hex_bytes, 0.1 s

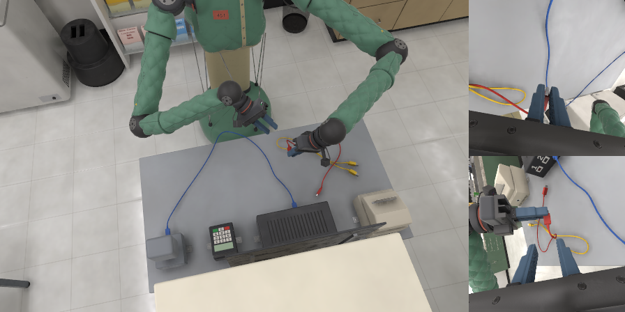R 87 1049 594, 70 62 -34, -68 72 -8, 31. L 170 1114 518, -54 84 2, -83 -52 -17, 9. Base. Camera 2096, -4 91 42, 100 5 0

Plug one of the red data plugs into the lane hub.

80180483F7FA80680AB8078F8447EC77381D74EFFF800800800
